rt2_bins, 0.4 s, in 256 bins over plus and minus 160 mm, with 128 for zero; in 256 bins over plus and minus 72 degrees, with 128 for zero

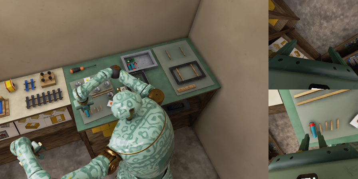R 505 43 867, 0 0 -100, -52 -86 0, 28. L 525 440 880, -1 -1 -100, -1 100 -1, 110. Base. Camera -64 423 2138, 27 -46 -85, -82 -57 5

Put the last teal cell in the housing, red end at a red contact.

0 128 128 115 128 128 128 190 128 128 128 128 128 128 0 128 128 128
